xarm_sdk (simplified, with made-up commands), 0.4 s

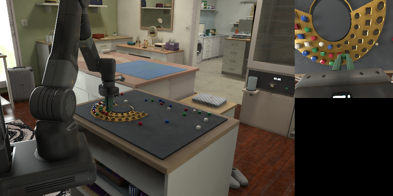R 333 319 57, -1 0 -100, 43 -91 0, 14. Base. Camera 40 -846 533, 38 86 -33, 92 -39 2
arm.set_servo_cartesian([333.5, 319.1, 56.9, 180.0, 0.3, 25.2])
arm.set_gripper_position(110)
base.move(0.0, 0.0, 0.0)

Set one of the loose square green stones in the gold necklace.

arm.set_servo_cartesian([341.8, 307.3, 51.5, 179.9, 0.1, 23.0])
arm.set_gripper_position(2)
base.move(0.1, -0.1, 0.0)
